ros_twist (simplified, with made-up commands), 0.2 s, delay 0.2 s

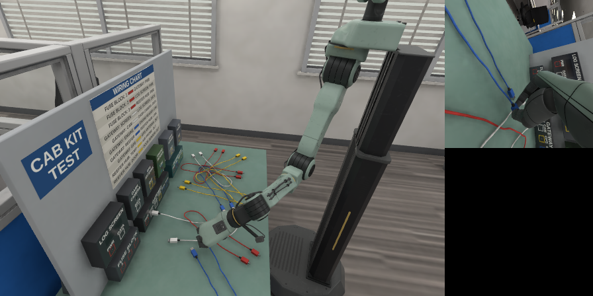R 402 555 49, 48 -31 -82, 53 85 0, 0, tips 19 44 148, 21 72 151, 8 53 77, -14 51 68. Base. Camera 145 1074 816, 31 -79 -53, -92 -39 4

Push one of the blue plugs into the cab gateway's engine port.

twist: {linear: {x: 0.146, y: -0.156, z: 0.056}, angular: {x: -0.02, y: 0.04, z: 0.67}}
gripper: {position: 0.000}
thumb: {thumb_x: 0.006, thumb_y: 0.037, thumb_z: -0.024}
index: {index_x: 0.007, index_y: -0.035, index_z: -0.024}
middle: {middle_x: 0.000, middle_y: 0.000, middle_z: 0.000}
ring: {ring_x: 0.000, ring_y: 0.000, ring_z: 0.000}
cmd_vel: {linear: {x: 0.000, y: 0.000}, angular: {z: 0.00}}
